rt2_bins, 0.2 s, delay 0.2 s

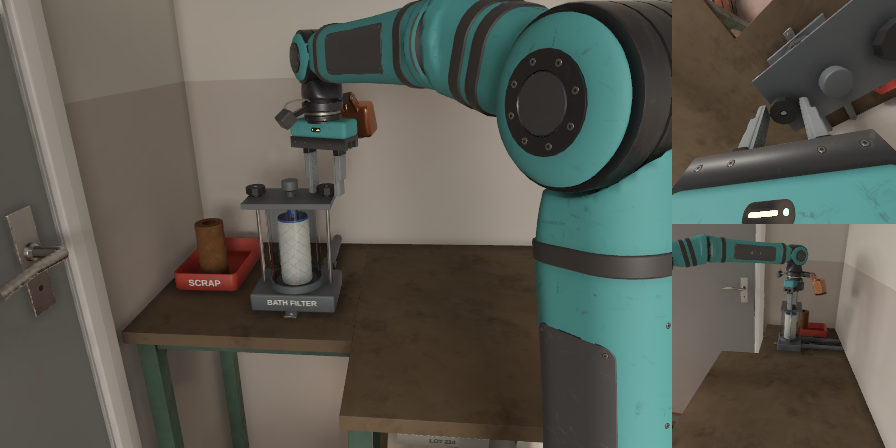R 697 -87 226, 0 0 -100, 88 48 0, 43. Camera -50 324 469, 81 -47 -35, -51 -86 -4

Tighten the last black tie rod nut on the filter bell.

0 128 128 128 128 129 209 155
